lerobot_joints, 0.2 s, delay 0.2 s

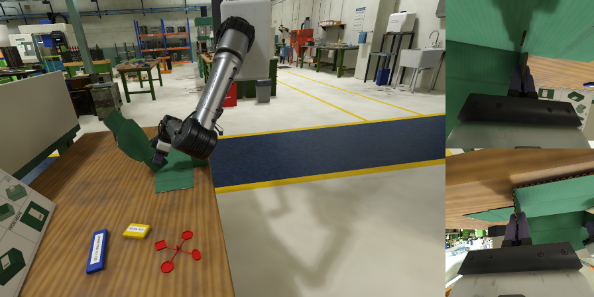R joints 21 36 -94 125 -21 -83 84, 260 -85 854, 63 12 -77, -20 98 -1, 2. L joints 25 43 -70 117 10 -81 83, 397 193 864, 47 9 -88, -20 98 0, 2. Torso joints 472. Base. Camera 77 1099 1332, 3 -90 -43, -100 -1 -6
{"right_j1.pos": 21.3, "right_j2.pos": 36.1, "right_j3.pos": -93.8, "right_j4.pos": 124.7, "right_j5.pos": -20.6, "right_j6.pos": -82.7, "right_j7.pos": 84.2, "right_grip.pos": 2, "left_j1.pos": 25.5, "left_j2.pos": 42.8, "left_j3.pos": -70.1, "left_j4.pos": 116.9, "left_j5.pos": 9.5, "left_j6.pos": -80.6, "left_j7.pos": 82.8, "left_grip.pos": 2, "t1.pos": 471.8, "forward.pos": 0.0, "left.pos": 0.0, "turn_left.pos": 0.0}

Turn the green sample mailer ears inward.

{"right_j1.pos": 26.9, "right_j2.pos": 34.4, "right_j3.pos": -88.5, "right_j4.pos": 125.5, "right_j5.pos": 4.4, "right_j6.pos": -86.9, "right_j7.pos": 78.8, "right_grip.pos": 0, "left_j1.pos": 27.4, "left_j2.pos": 42.5, "left_j3.pos": -68.4, "left_j4.pos": 115.1, "left_j5.pos": 27.2, "left_j6.pos": -82.7, "left_j7.pos": 77.7, "left_grip.pos": 0, "t1.pos": 471.1, "forward.pos": 0.1, "left.pos": 0.0, "turn_left.pos": 0.0}
